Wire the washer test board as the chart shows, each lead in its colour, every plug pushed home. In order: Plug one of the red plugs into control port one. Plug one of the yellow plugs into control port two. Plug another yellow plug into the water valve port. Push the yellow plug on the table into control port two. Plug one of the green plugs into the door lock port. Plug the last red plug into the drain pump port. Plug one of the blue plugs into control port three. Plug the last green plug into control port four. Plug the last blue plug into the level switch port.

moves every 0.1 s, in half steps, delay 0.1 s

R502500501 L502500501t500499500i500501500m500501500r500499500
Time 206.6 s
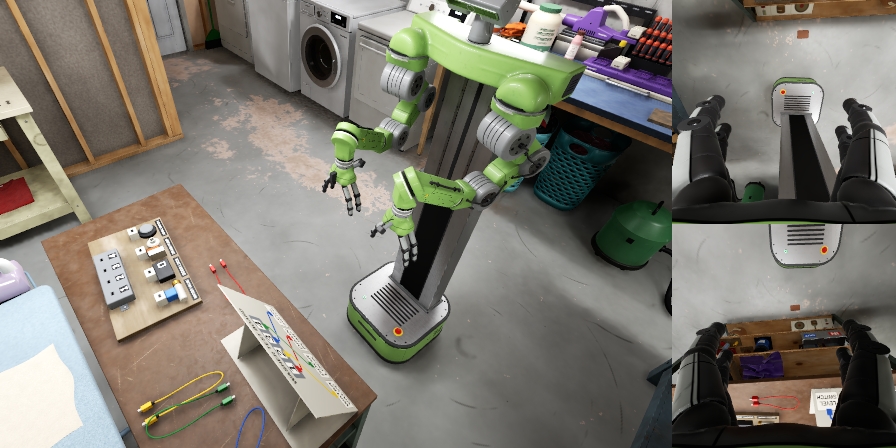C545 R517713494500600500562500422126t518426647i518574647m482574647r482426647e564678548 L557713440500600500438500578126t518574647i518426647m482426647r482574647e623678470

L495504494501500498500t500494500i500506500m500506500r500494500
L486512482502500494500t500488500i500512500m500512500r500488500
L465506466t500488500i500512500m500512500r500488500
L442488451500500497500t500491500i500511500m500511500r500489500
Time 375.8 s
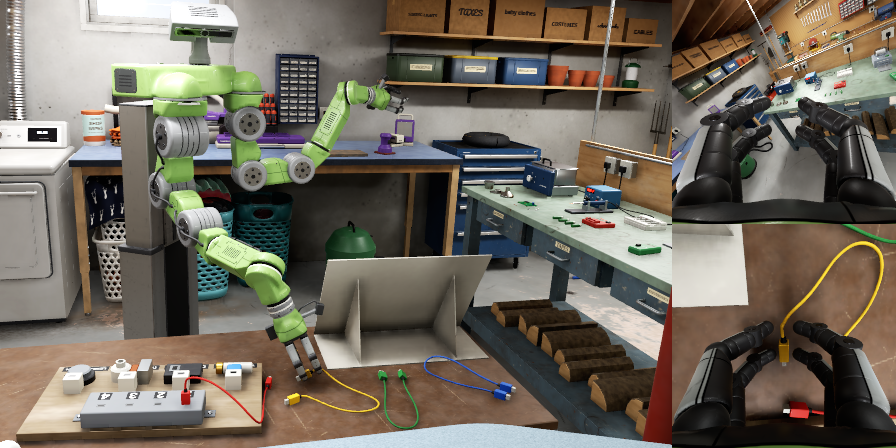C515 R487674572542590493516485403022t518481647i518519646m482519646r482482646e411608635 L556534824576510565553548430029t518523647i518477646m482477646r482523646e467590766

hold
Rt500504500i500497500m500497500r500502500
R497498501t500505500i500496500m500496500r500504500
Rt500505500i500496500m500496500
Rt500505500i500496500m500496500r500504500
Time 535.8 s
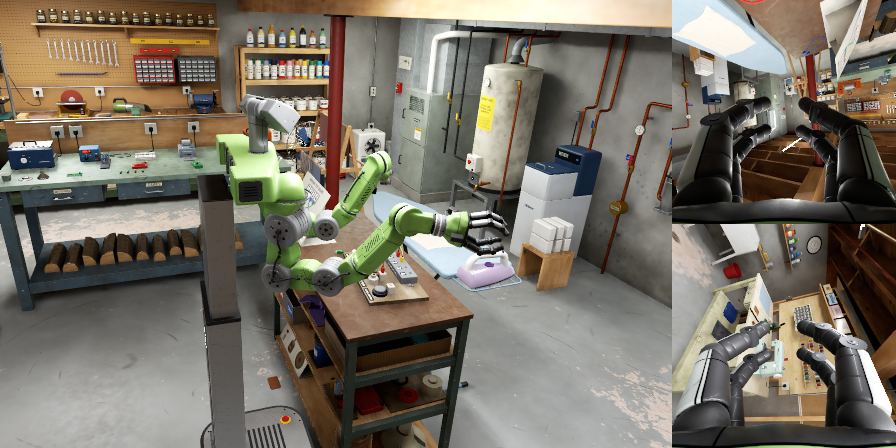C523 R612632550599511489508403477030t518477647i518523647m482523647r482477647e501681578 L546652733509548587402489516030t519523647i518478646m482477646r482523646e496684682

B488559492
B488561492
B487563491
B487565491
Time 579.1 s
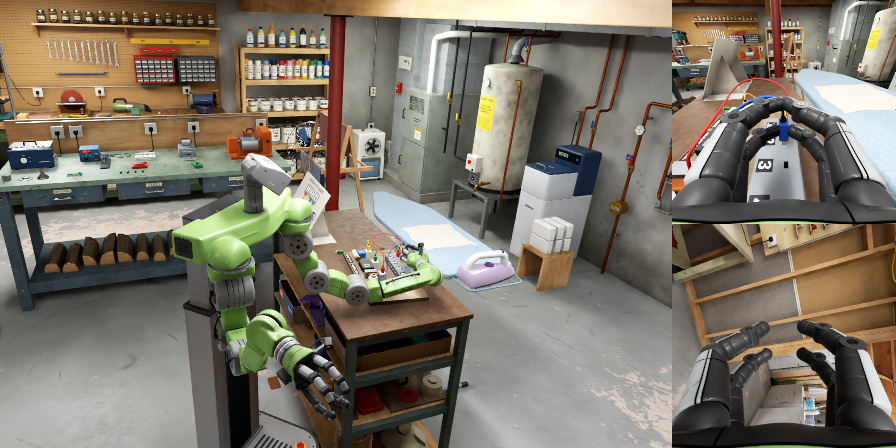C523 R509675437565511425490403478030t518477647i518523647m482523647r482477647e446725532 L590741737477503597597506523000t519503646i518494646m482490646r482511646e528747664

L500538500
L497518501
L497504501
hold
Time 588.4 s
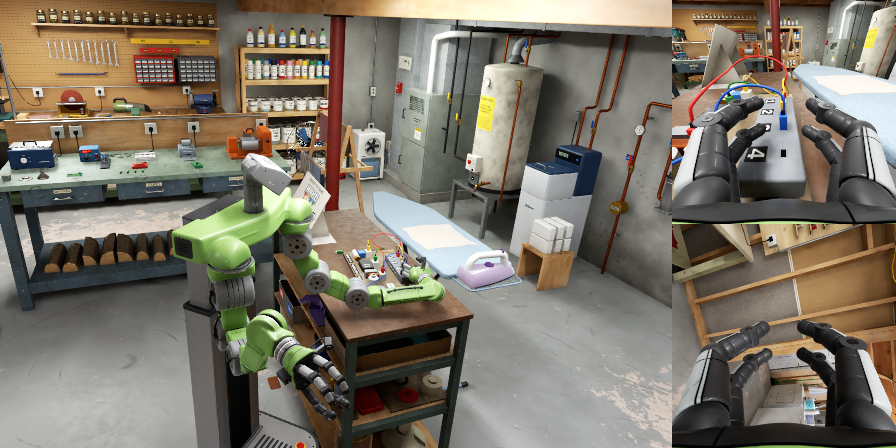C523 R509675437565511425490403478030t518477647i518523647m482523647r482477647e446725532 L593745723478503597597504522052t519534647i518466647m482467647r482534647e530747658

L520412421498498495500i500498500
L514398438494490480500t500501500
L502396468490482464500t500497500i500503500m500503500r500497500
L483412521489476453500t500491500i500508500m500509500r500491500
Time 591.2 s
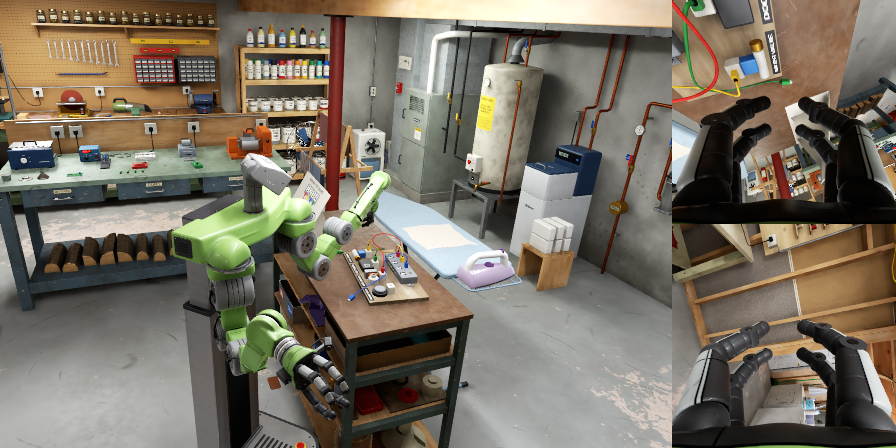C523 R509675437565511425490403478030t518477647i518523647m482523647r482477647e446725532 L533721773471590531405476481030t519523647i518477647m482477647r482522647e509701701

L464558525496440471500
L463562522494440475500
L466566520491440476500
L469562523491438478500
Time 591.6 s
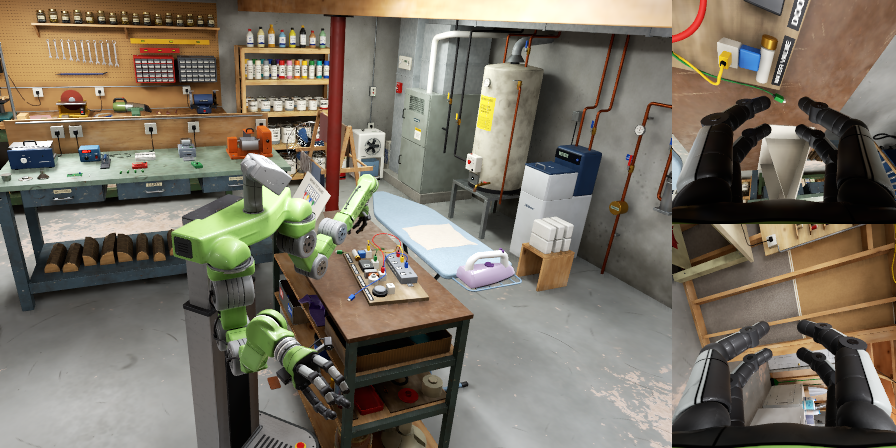C523 R509675437565511425490403478030t518477647i518523647m482523647r482477647e446725532 L526735777479597515420491441030t519523647i518477647m482477647r482522647e503705708

L472548531495438478500
L476534537499438478500
L478530543499438478500e476518542
Re500502500 L476534546497438479500e477516544
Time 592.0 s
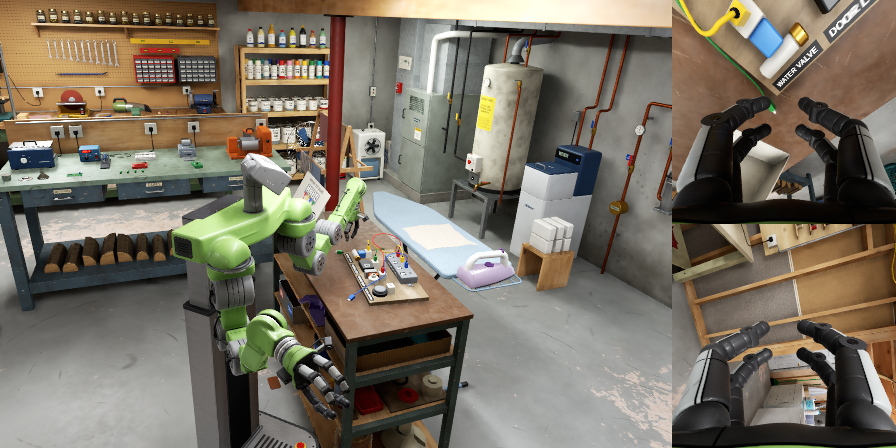C523 R509675437565511425490403478030t518477647i518523647m482523647r482477647e446725532 L522745785490599503455499411030t519523647i518477647m482477647r482522647e499709717

Re499500502 L474542550497446483500e478522543
Re498498504 L476546546498458486500e478524536
L482542534502478492500e486520520
Re500498500 L488534521e491522509
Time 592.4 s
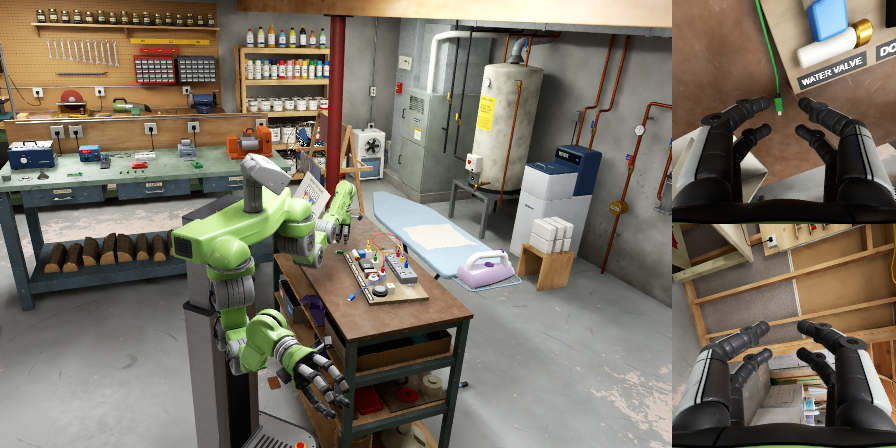C523 R509675437565510425490403478030t518477647i518523647m482523647r482477647e446725532 L517755794499600499485499401030t519523647i518477647m482477647r482523647e495713725

L494518508503500499500
hold
hold
hold
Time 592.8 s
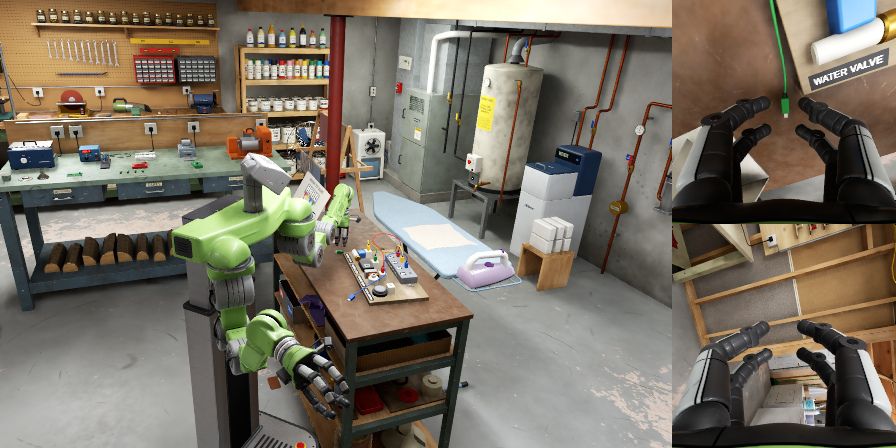C523 R509675437565511425490403478030t518477647i518523647m482523647r482477647e446725532 L517757796500600500485500401030t519523647i518477647m482477647r482523647e494715725

L485502499501496498500t500499500i500501500r500499500
L472508498501492498500t500494498i500508498m500508498r500492498
L468520498500492500500t500497500i500503500m500502500r500497500
L472530498500492500500t500494498i500509497m500509497r500491497
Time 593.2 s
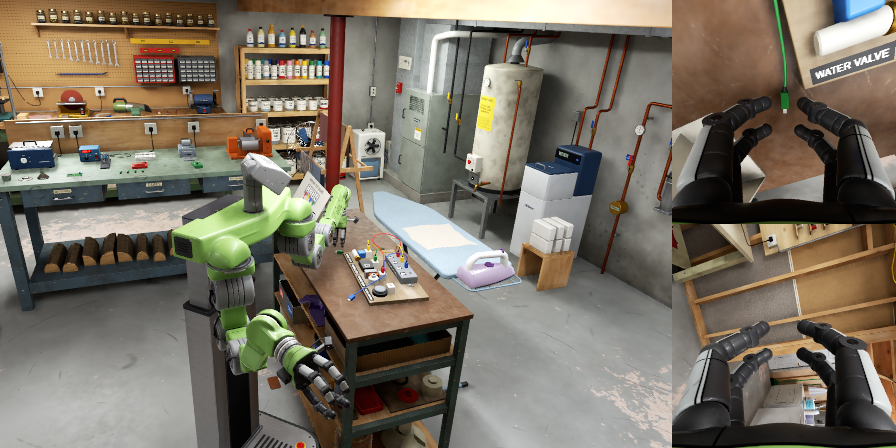C523 R509675437565511425490403478030t518477647i518523647m482523647r482477647e446725532 L512760796500600500491500400022t519519646i518481646m482481646r482518646e492718724

L483534499500494500500t500485495i500521492m500520492r500479492
L494536499t500498499i500504499m500503499r500497499
L500530500t500504502i500494503m500494503r500507503
L501522498i500487505
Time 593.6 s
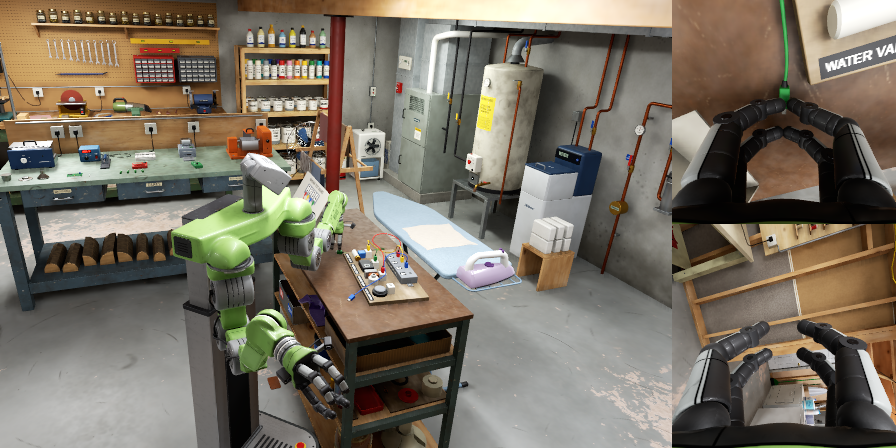C523 R509675437565511425490403478030t518477647i518523647m482523647r482477647e446725532 L511767796500600500493500400007t519514645i518492643m482488644r482511644e491723724

L499518497i500488504m500493503
L498520495t500499501i500497503m500501501r500498501
Lt500495500i500503501m500504500r500495500
Lm500505500
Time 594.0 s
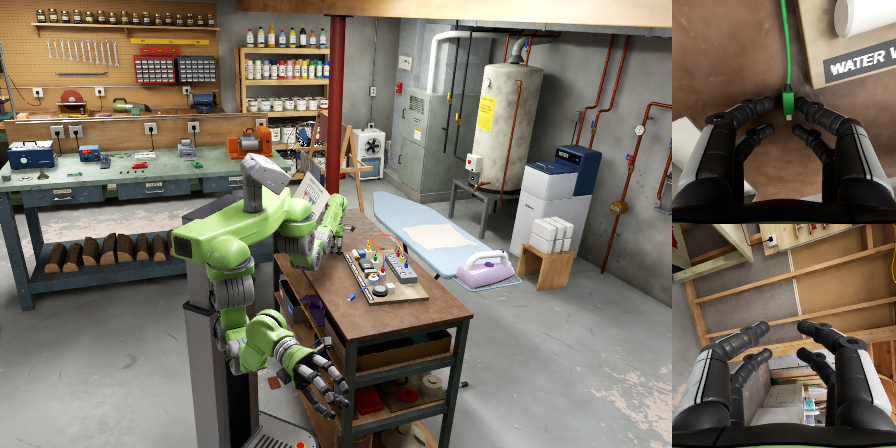C523 R509675437565511425490403478030t518477647i518523647m482523647r482477647e446725532 L511770796500600500492500400016t519516647i518484647m482484647r482515647e490725723

Lt500495500i500506500m500505500r500494500
Lt500495500i500506500m500505500
L498498499t500497499i500506498m500505498r500495498
Lt500487494i500520490m500519491r500481491
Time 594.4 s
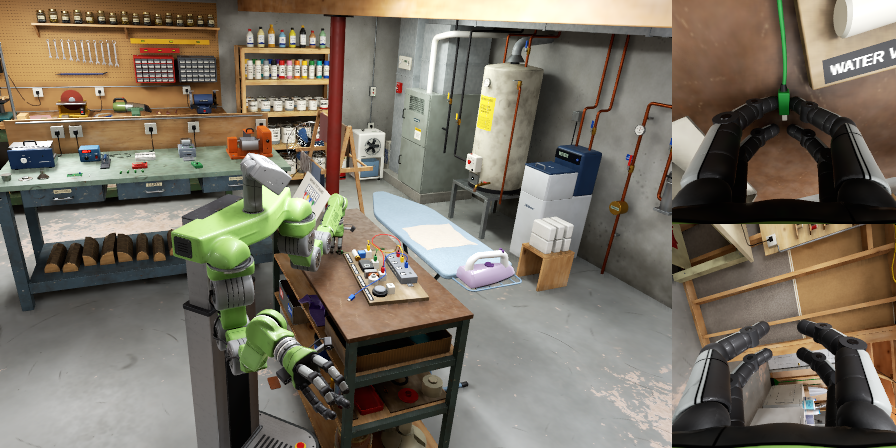C523 R509675437565511425490403478030t518477647i518523647m482523647r482477647e446725532 L511769795500600500492500400009t519512647i518487648m482489646r482510647e491725723

Lt500479488i500531481m500528483r500471482
L497498501t500480490i500527485m500522488r500477487
L494496504502498501500r500480488
L491496509502496501500
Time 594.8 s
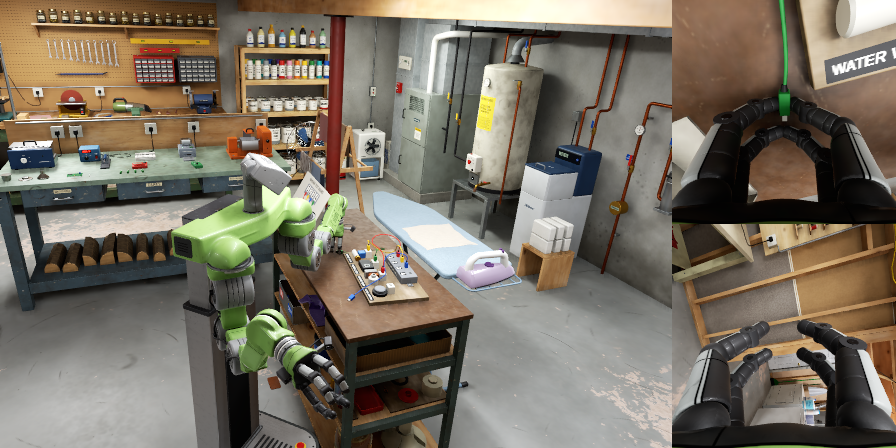C523 R509675437565511425490403478030t518477647i518523647m482523647r482477647e446725532 L510769796500600500493500400006t519511646i518489646m482494643r482504644e490725724

L489496515500494500500
L485496517501492498500
L485498517501492498500
L487500514500494500500
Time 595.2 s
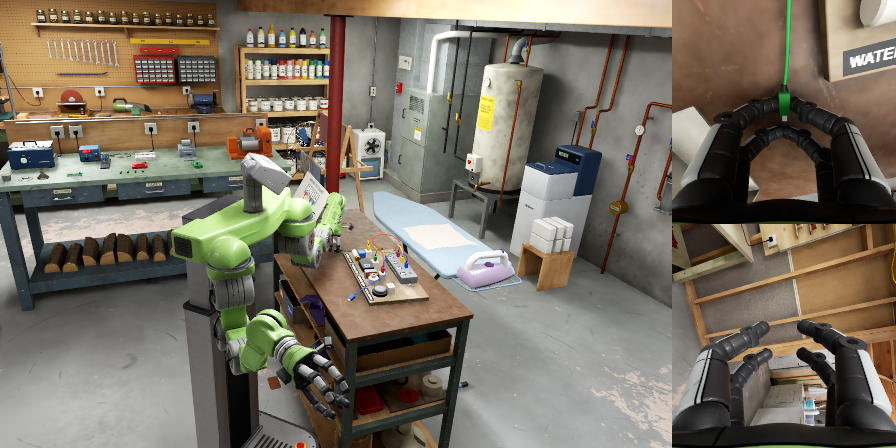C523 R509675437565511425490403478030t518477647i518523647m482523647r482477647e446725532 L508769800500600500498500400006t519511646i518489646m482494643r482505644e489723727

L492498507
L496500503t500486493i500520490m500515492r500485492
Lt500495498i500507498m500505498r500495498
Lt500501500i500499500m500499500r500501500
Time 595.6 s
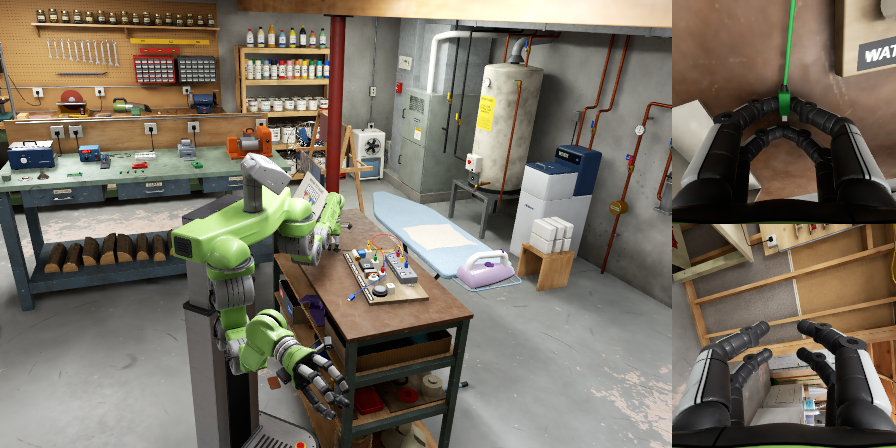C523 R509675437565511425490403478030t518477647i518523647m482523647r482477647e446725532 L507770801500600500499500400007t519511646i518489646m482494644r482505644e489722728

Lt500501500i500499500m500499500r500501500
Lt500502500i500499500m500498500r500501500
Lt500502500i500498500m500498500r500502500
Lt500505499i500495499m500494500r500507500
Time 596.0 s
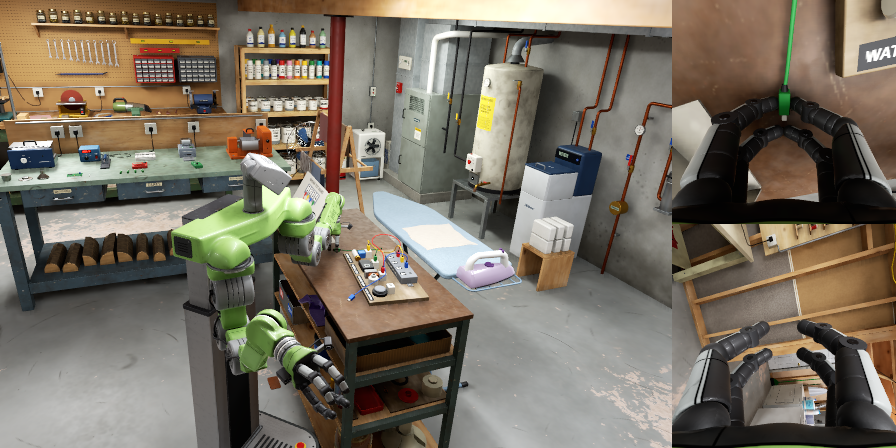C523 R509675437565511425490403478030t518477647i518523647m482523647r482477647e446725532 L507770801500600500499500400012t519514646i518486647m482491644r482507644e489722727

Lt500505500i500495500m500493501r500509501
Lm500492502r500509502
Lm500494502r500507502
L499496497
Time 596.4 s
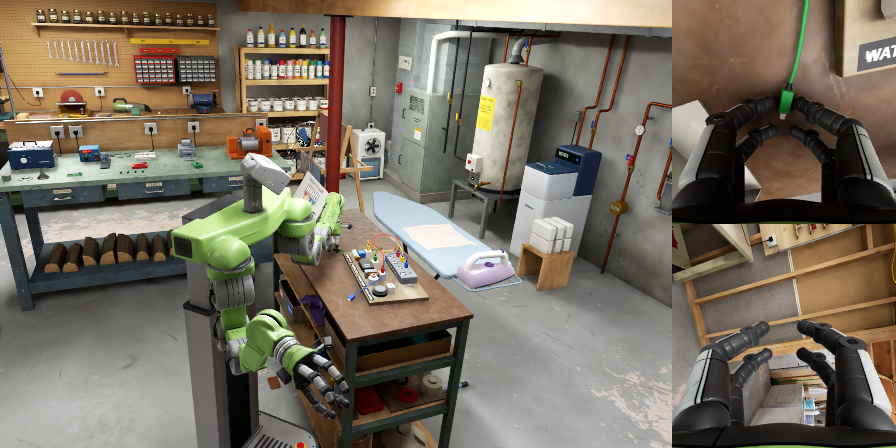C523 R509675437565511425490403478030t518477647i518523647m482523647r482477647e446725532 L507770801500600500499500400021t519519646i518482646m482483646r482517646e489722727

L501486498i500499500m500498501
L507476499
L523470498
L537470497500500504500m500499500
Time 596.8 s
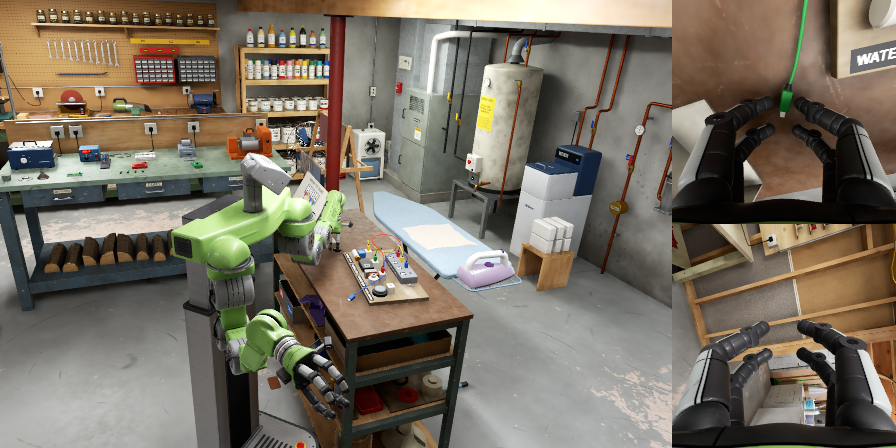C523 R509675437565511425490403478030t518477647i518523647m482523647r482477647e446725532 L511765801500600500499500400022t519519646i518481646m482482646r482518646e491719728

L538476498500500509500
L534486498499500511500
L521494499501500507500
L505496498501500503500
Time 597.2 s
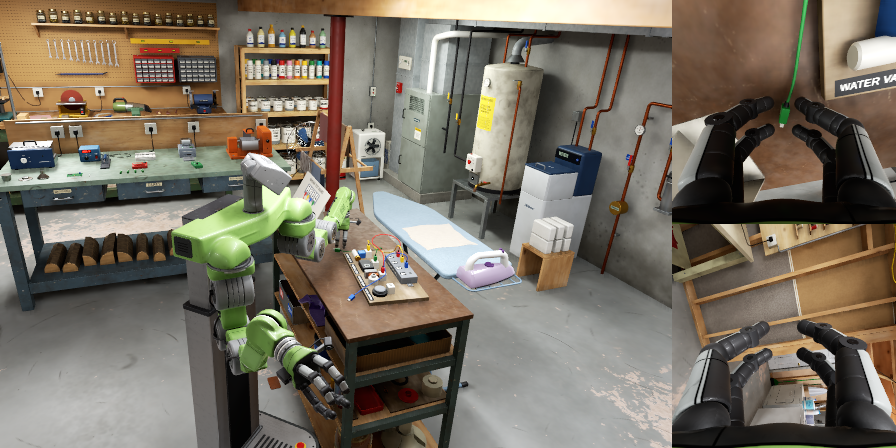C523 R509675437565511425490403478030t518477647i518523647m482523647r482477647e446725532 L517762801493600500499500400022t519519646i518481646m482481646r482518646e497714729

hold
hold
hold
hold
L501502498500506500500
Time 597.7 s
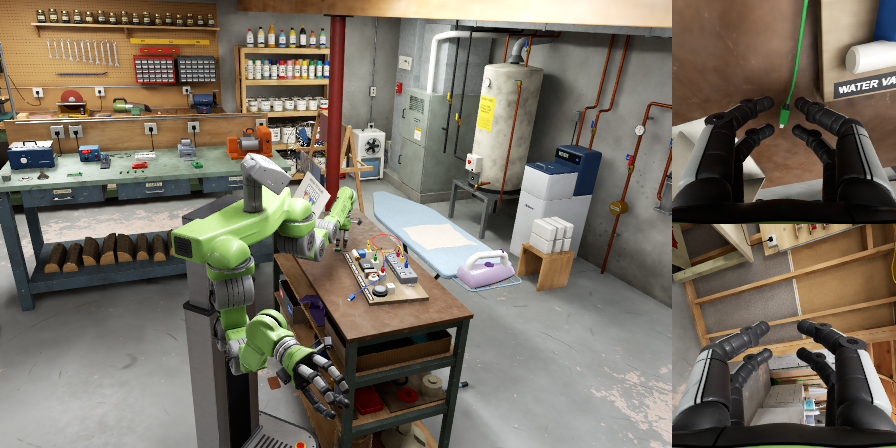C523 R509675437565511425490403478030t518477647i518523647m482523647r482477647e446725532 L517762801493600500499500400022t519519646i518481646m482481646r482518646e497714729

L504504497499514497500
L503508495497520496500
L501510494497522496500
L498518495499516497500
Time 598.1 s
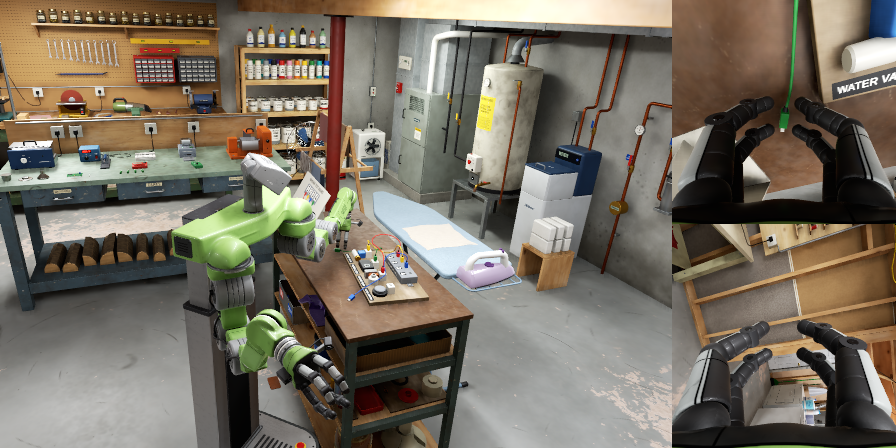C523 R509675437565511425490403478030t518477647i518523647m482523647r482477647e446725532 L518764800495600500488499401022t519519646i518481646m482481646r482518646e497715728

L497526496501508498500
L496526498500504500500
L497518501
L498508499
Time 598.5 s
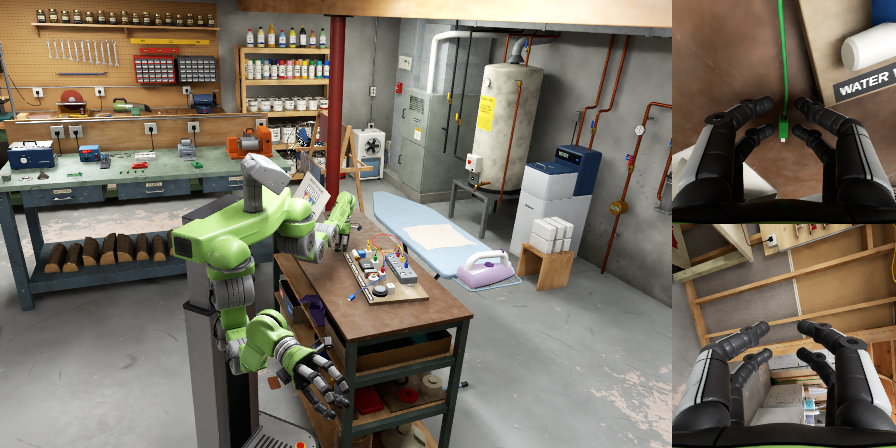C523 R509675437565511425490403478030t518477647i518523647m482523647r482477647e446725532 L518769800495600500482499402022t519519646i518481646m482481646r482518646e496719728

hold
hold
Lt500498500i500502500m500502500r500498500
Lt500496500i500504500m500504500r500496500
Lt500496500m500504500
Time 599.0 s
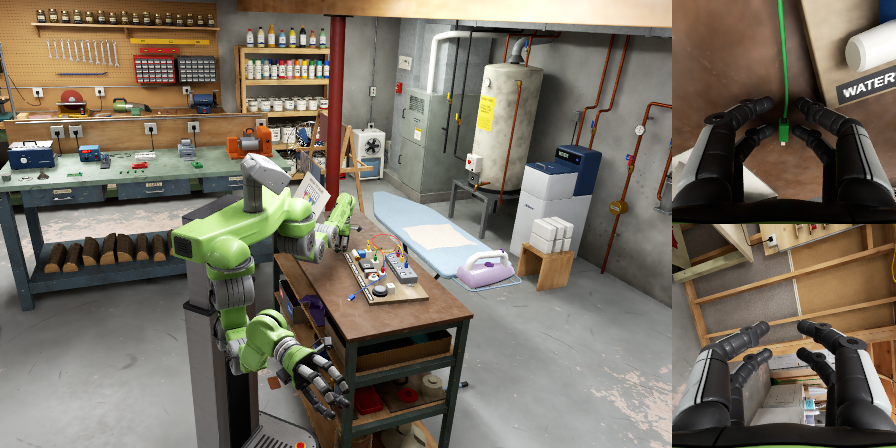C523 R509675437565511425490403478030t518477647i518523647m482523647r482477647e446725532 L518770800495600500482499402021t519518646i518481646m482482646r482518646e496719728

Lt500496500i500504500m500504500r500496500
Lt500496500i500504500m500505500r500496500
Lt500496500r500496500
Lt500496500i500504500m500505500r500496500
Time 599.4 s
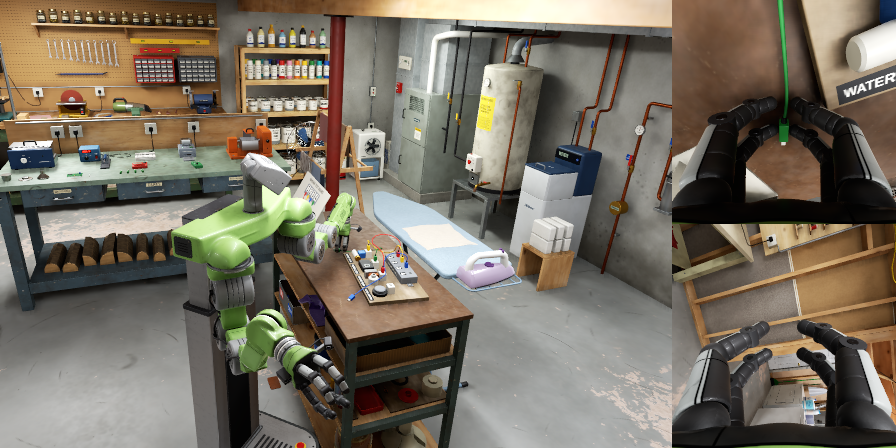C523 R509675437565511425490403478030t518477647i518523647m482523647r482477647e446725532 L518770800495600500482499402011t519513646i518485646m482486647r482513646e496719728

Lt500496500i500504500m500499500r500501500
Lt500496501r500501500
Lt500496501i500504501
Lt500495500i500504501
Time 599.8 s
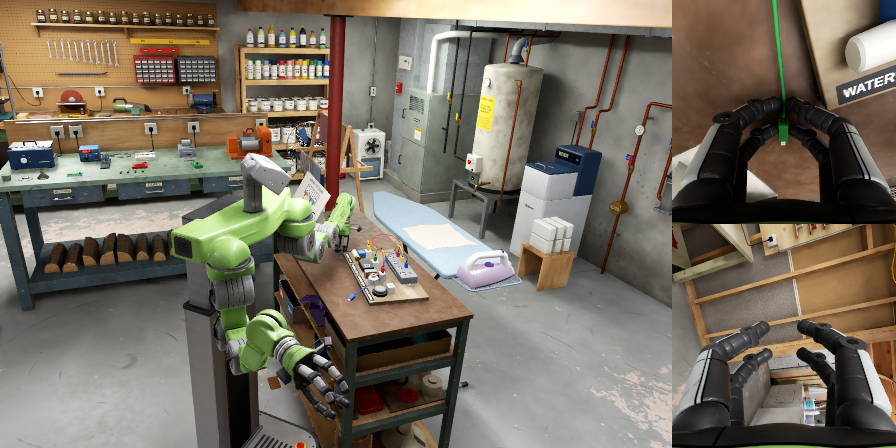C523 R509675437565511425490403478030t518477647i518523647m482523647r482477647e446725532 L518770800495600500482499402003t519509647i518489646m482486647r482513647e496719728

Lt500494499i500504500m500501500
Lt500493499i500506500
Lt500493499i500507499
Lt500492496i500510496m500508497r500492497
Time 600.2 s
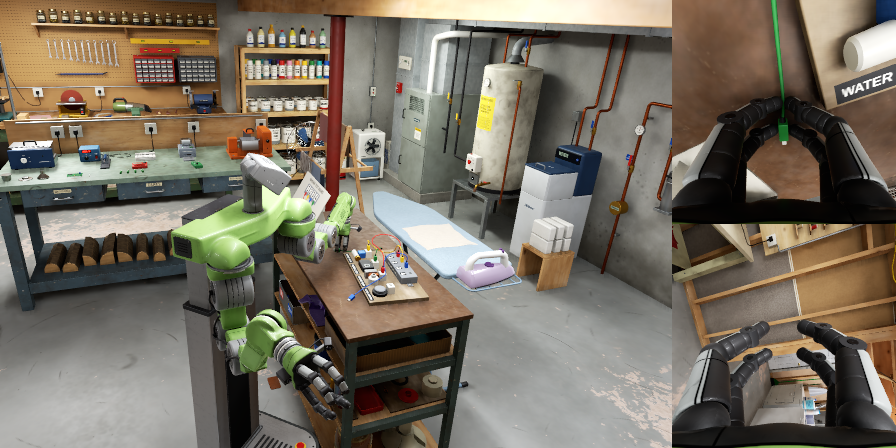C523 R509675437565511425490403478030t518477647i518523647m482523647r482477647e446725532 L518769800496600500482499402001t519507648i518491648m482486647r482514647e496719728

Lt500479488i500527484m500526487r500474487
Lt500468479i500541470m500539475r500460475
Lt500465476i500545465m500542470r500458470
Li500544466
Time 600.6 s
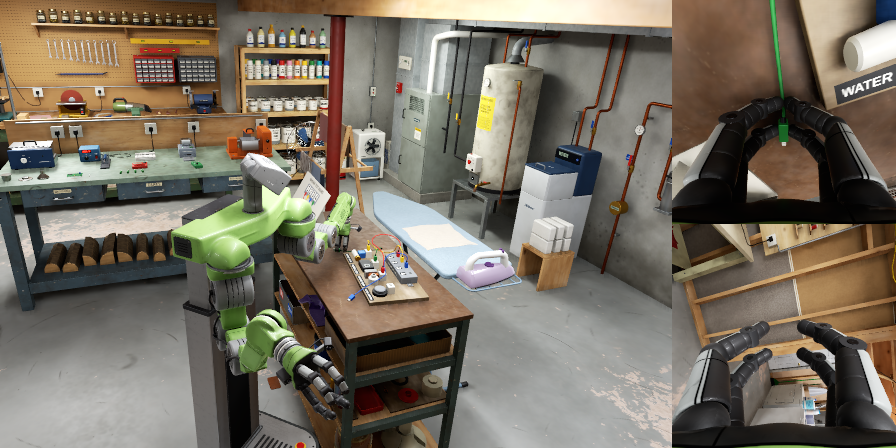C523 R509675437565511425490403478030t518477647i518523647m482523647r482477647e446725532 L518769800496600500482499402000t519506648i518492647m482489646r482510646e496719728

L497496501i500543467
L500486500t500469478
L500474500
L498466499
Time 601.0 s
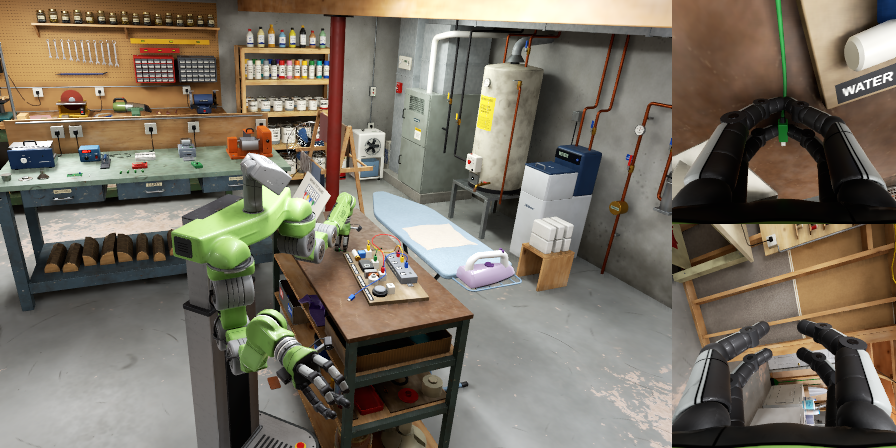C523 R509675437565511425490403478030t518477647i518523647m482523647r482477647e446725532 L518768800495600500482499402000t519504647i518495646m482489646r482510645e496717728

L498462499
L499462497
L498470499
L498480499
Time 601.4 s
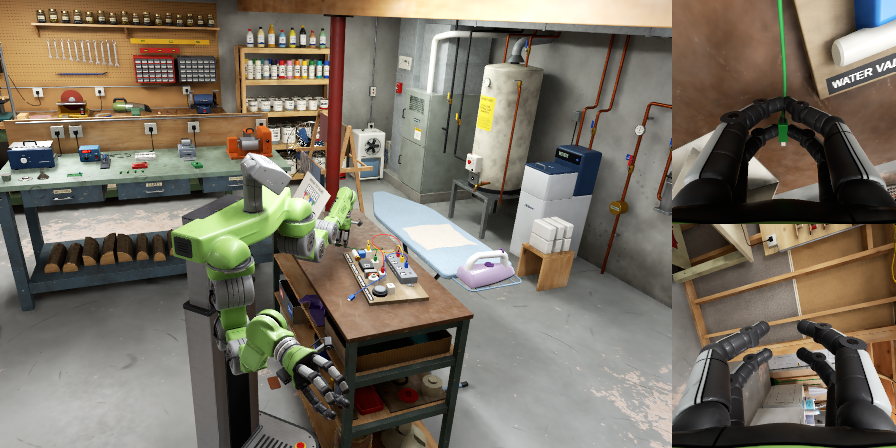C523 R509675437565511425490403478030t518477647i518523647m482523647r482477647e446725532 L518760800495600500482499402000t519504647i518495646m482489646r482510645e496713729

L498488499
hold
hold
hold
hold
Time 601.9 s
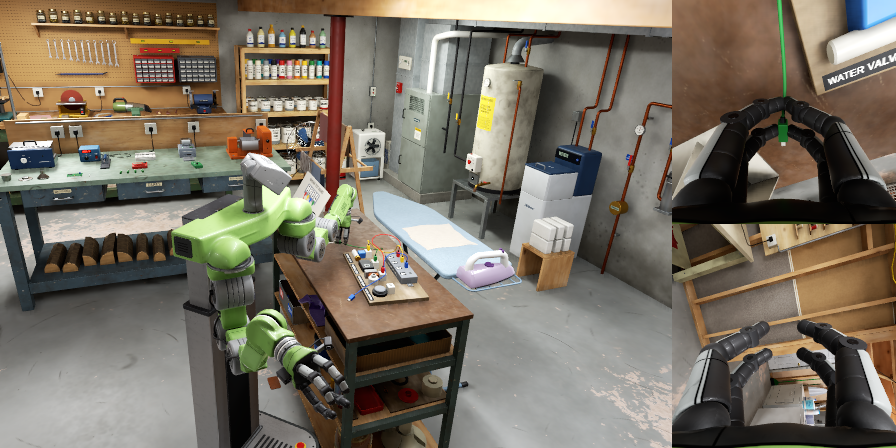C523 R509675437565511425490403478030t518477647i518523647m482523647r482477647e446725532 L518759800495600500482499402000t519504647i518495646m482489646r482510645e497712729

L496478498
L496456498
L491436496
L486422493502502501500
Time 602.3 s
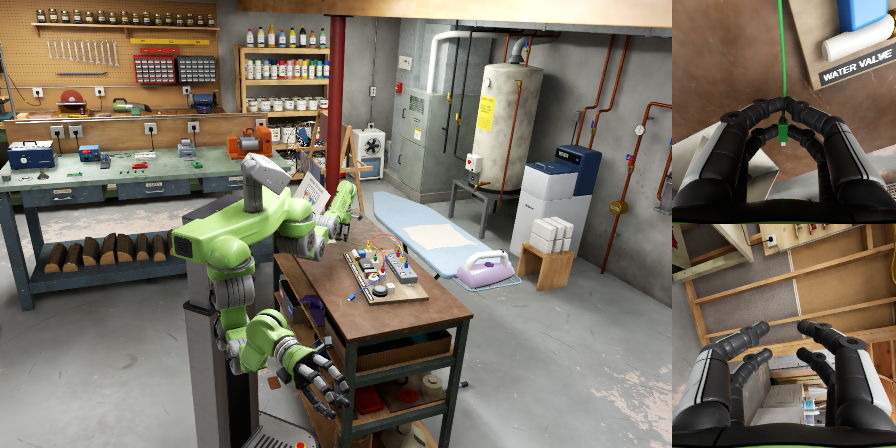C523 R509675437565511425490403478030t518477647i518523647m482523647r482477647e446725532 L517751800495600500482499402000t519504647i518495646m482489646r482510645e496707729

L489408495506516507500
L495400497510530516500
L501402498516542523500
L507410494519550529500
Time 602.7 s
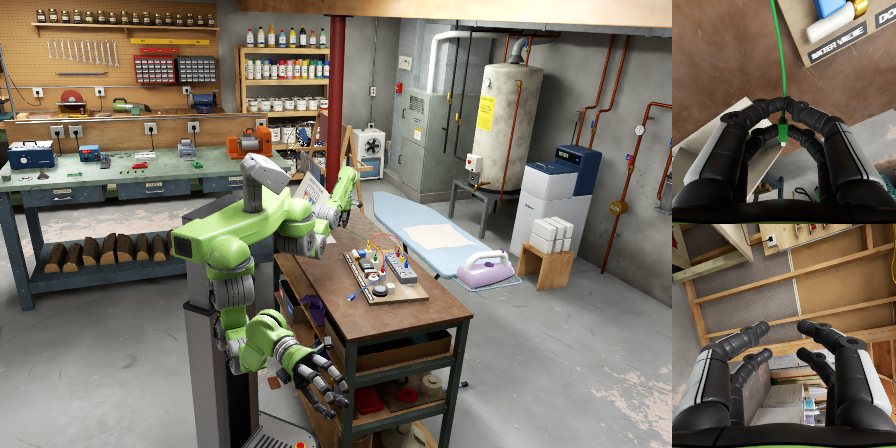C523 R509675437565511425490403478030t518477647i518523647m482523647r482477647e446725532 L516730800486599510462504408000t519504647i518495646m482489646r482510645e499694725

L514416489518552533500e532474464
L517416484516552536500e535484463
Re500502500 L520418476514552540500e535492459
L522420466512552541500e535496454
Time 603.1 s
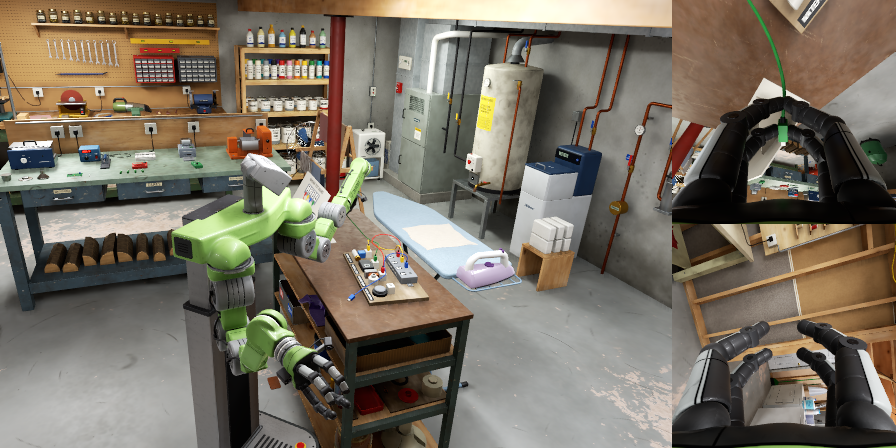C523 R509675437565511425490403478030t518477647i518523647m482523647r482477647e446725532 L519712797469590531428500430000t519504647i518495646m482489646r482510645e505691717

Re500502500 L527420457508550544500e536496453
Re499500502 L531424448505548546500e536498451
L534430441501544549500e535498446
Re499500502 L538438434498542550500e536504446
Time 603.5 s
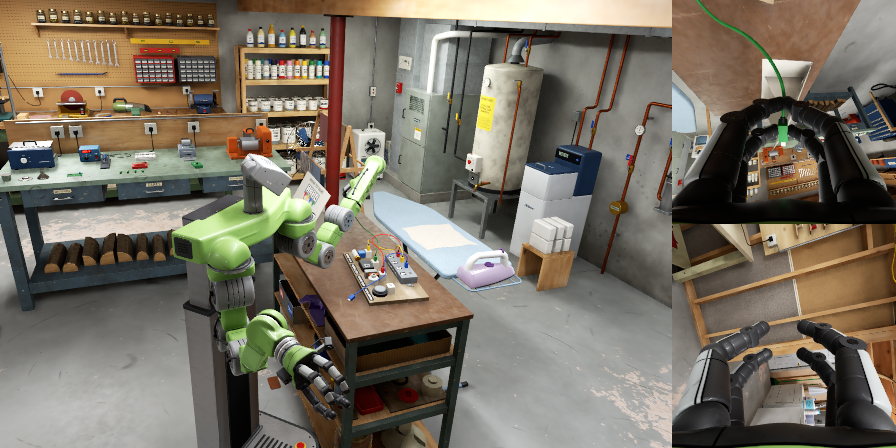C523 R509675437565511425490403478030t518477647i518523647m482523647r482477647e446725532 L527693785455573551412471463000t519504647i518495646m482489646r482510645e513690706

L541446427496542551500e534508443
Re500502500 L543454423492540554500e534510443
Re499500502 L546466420488538554500e535512446
L550476417485536555500e532512446
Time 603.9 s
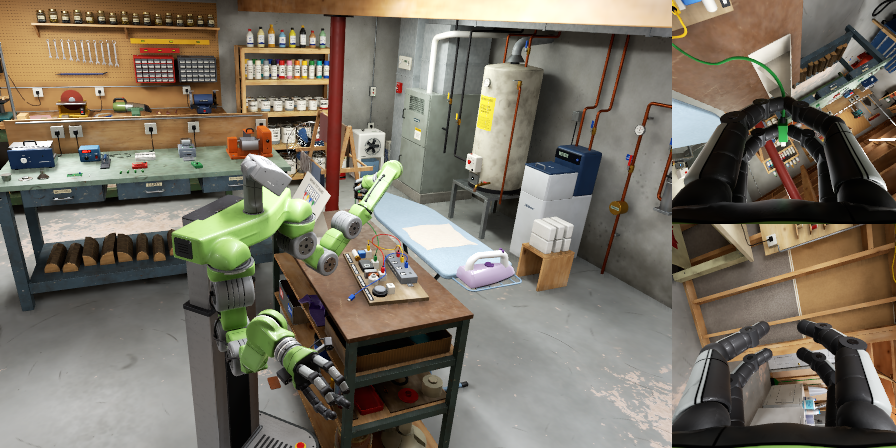C523 R509675437565511425490403478030t518477647i518523647m482523647r482477647e446725532 L536685771447559561420441489000t519504647i518495646m482489646r482510645e520693694

L552486418483534556500e530514446
Re500502500 L555496422481532555500e532518451
L558504423481530555500e532520451
Re499500502 L560514424479530554500e529524452
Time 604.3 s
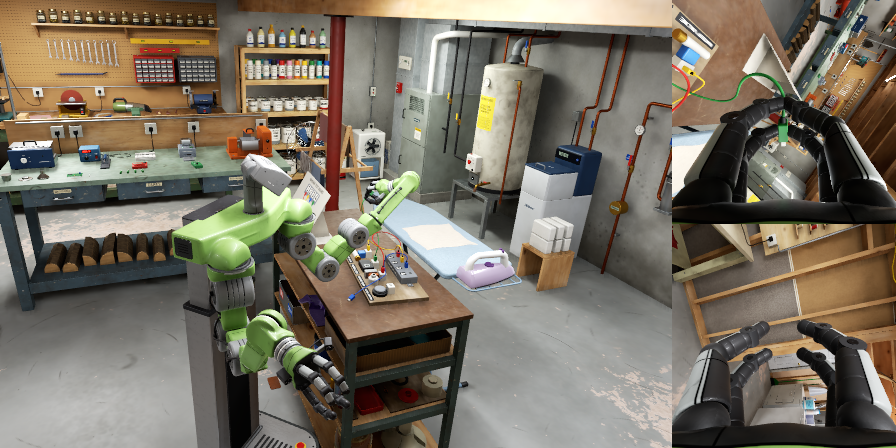C523 R509675437565511425490403478030t518477647i518523647m482523647r482477647e446725532 L549683751442543569457412519000t519504647i518495646m482489646r482510645e526697682

L559520426478530556500e527524453
L559526431478528556500e522522453
Re500500500 L560532433478528556500e525530456
L561538436481528555500e522534457
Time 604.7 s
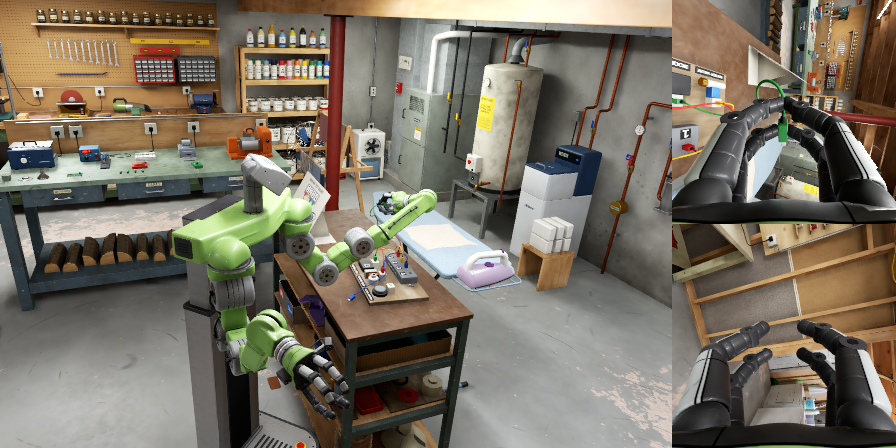C523 R509675437565511425490403478030t518477647i518523647m482523647r482477647e446725532 L561688738442532575497407537000t519504647i518495646m482489646r482510645e532703672

Re500500500 L560544438481528555500e520534458
Re502500501 L558546439480528557500e519538460
L553550443482526558500e513538462
L552558447482526558500e509532462
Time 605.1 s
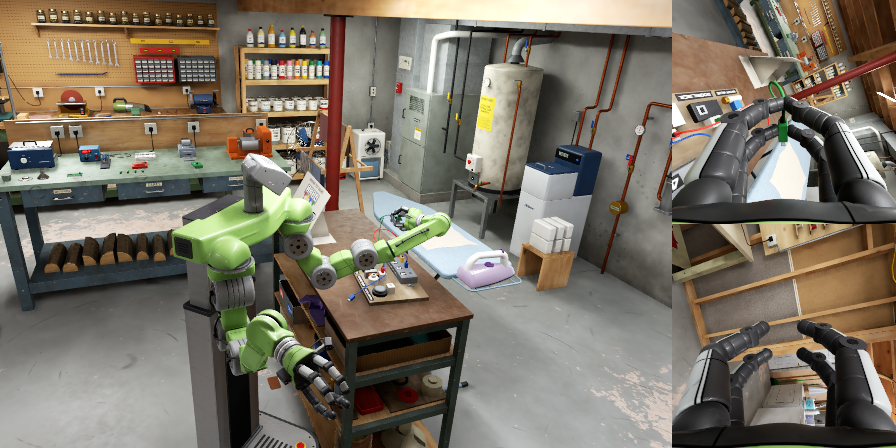C523 R509675437565511425490403478030t518477647i518523647m482523647r482477647e446725532 L575698725448520583543422546000t519504647i518495646m482489646r482510645e535711664

L550562451484526557500
Re500500500 L548564454486528558500e505540467
Re500498500 L544570459486528558500e501550470
L539576465488526558500
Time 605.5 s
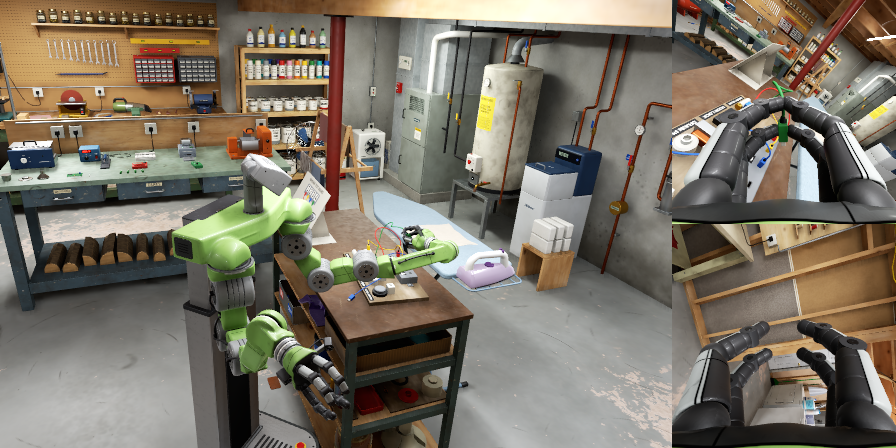C523 R509675436565511425490403478030t518477647i518523647m482523647r482477647e446725532 L586712715459509591580455540000t519504647i518495646m482489646r482510645e536719657

L533582476491524557500
L527588489492524554500
L518594509493520548500
L507592528496516538500
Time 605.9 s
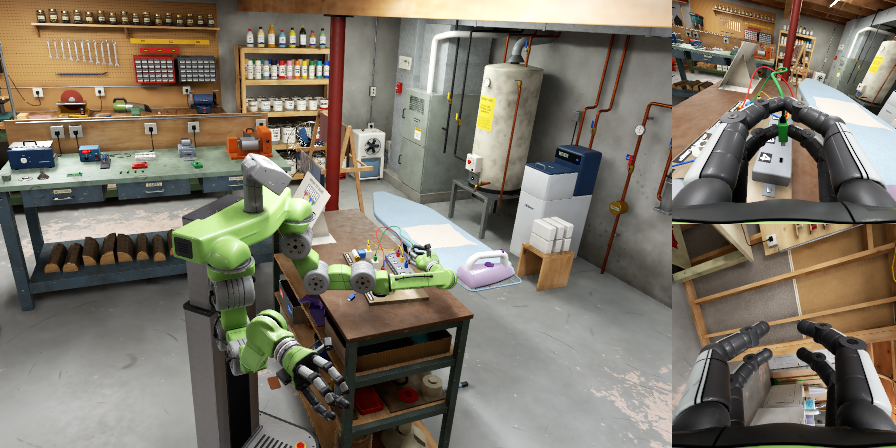C523 R509676436565511425490403478030t518477647i518523647m482523647r482477647e446725532 L593731712473501596596495527000t519504647i518495646m482489646r482510645e533729654

L498574546499510522500
L494552555
L494538546
L495528524
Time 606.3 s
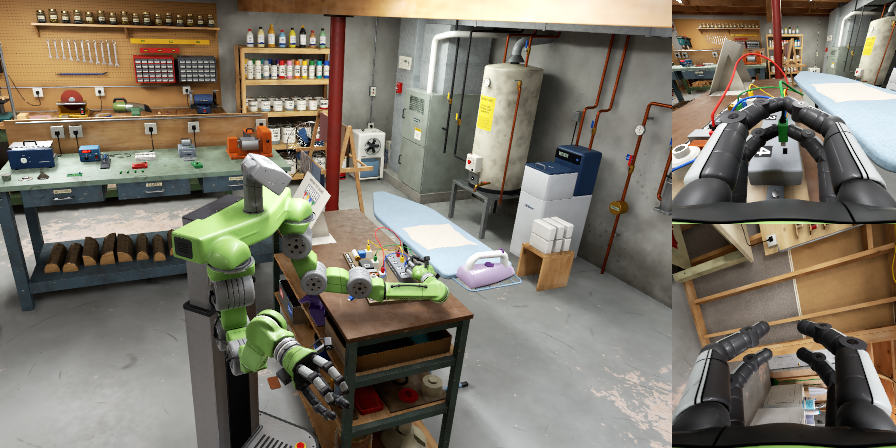C523 R509675437565511425490403478030t518477647i518523647m482523647r482477647e446725532 L593744722477498597597504523000t519504647i518495646m482489646r482510645e531735658

L496514509
hold
hold
hold
